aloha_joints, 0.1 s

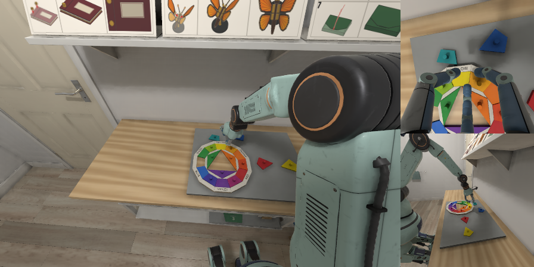R joints 1 20 108 -1 19 140, 542 -12 99, 40 -2 -92, -70 -65 -29, 32, tips 0 -24 147, 21 12 147, -21 12 147. Torso joints 211. Base. Camera 55 200 660, 68 -9 -72, -13 -99 0
[0.018, 0.343, 1.886, -0.018, 0.324, 2.437, 0.23, 0.000, -0.024, 0.147, 0.021, 0.012, 0.147, -0.021, 0.012, 0.147, 0.211, 0.000, 0.000, 0.000]

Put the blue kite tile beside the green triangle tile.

[0.105, 0.452, 1.688, 0.018, 0.464, 2.533, 0.23, 0.000, -0.024, 0.147, 0.021, 0.012, 0.147, -0.021, 0.013, 0.147, 0.211, 0.000, 0.000, 0.000]
